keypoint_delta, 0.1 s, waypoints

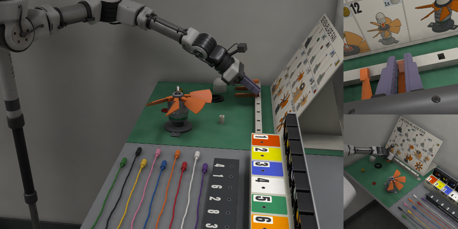R 268 561 1401, 76 63 -12, -17 1 -99, 11. Base. Camera 1437, -1 42 91, 100 1 0

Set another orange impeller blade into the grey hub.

R494478497499501490502500512 B499499500
